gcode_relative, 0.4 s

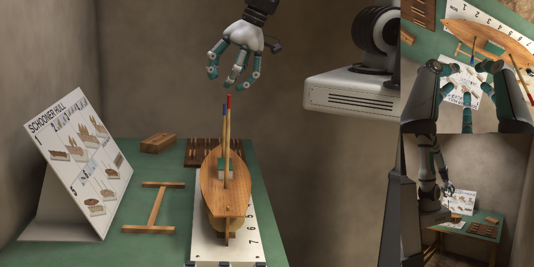R 338 292 321, 32 24 -92, -16 97 20, 59, tips 0 -38 147, 36 -12 146, 22 30 147, -22 30 146, -36 -11 147. Base. Camera -314 1234 517, 59 -76 -28, -79 -61 1

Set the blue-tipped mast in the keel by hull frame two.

M2
